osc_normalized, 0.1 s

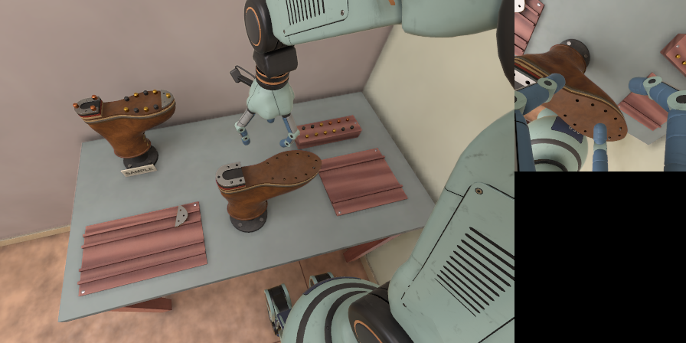R 387 80 296, -1 1 -100, 13 -99 -1, 78, tips 0 -53 147, 39 23 146, -37 21 144. Base. Head -14 60. Camera 38 194 747, 49 -12 -86, -24 -97 0

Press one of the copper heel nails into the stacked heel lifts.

[0.054, -0.078, -0.026, 0.000, 0.008, 0.019, 0.17, 0.000, 0.015, 0.006, -0.035, -0.020, -0.038, 0.029, -0.014, -0.014, 0.000, 0.000, 0.000, 0.000, 0.000]
